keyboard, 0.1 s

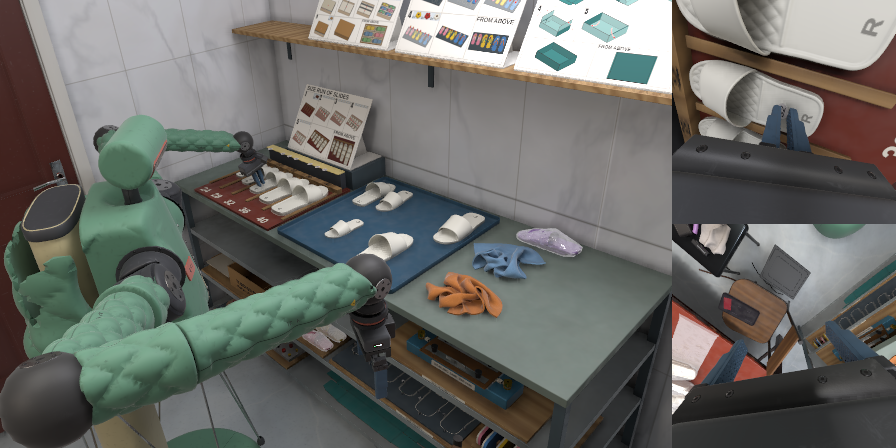R 9 768 797, 0 100 0, -23 0 97, 110. L -400 1000 2188, 19 97 18, -71 26 -66, 10. Base. Camera 1043, -4 49 87, 100 8 0

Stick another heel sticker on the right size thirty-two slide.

L> a1 f1 s1 k3 j3
